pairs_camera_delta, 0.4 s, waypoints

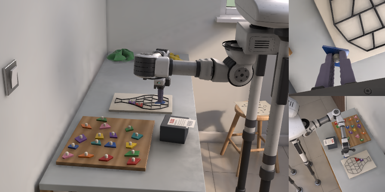R 80 16 1996, -1 93 38, 24 -36 90, 11. Base. Camera 851, 2 -92 -38

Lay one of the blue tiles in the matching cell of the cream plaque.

position x=+20 y=-4 z=+55 rotation rx=+0.6 ry=-27.4 rz=-11.1 grip=-6 | base forward=+0 left=+0 turn_left=+0.0
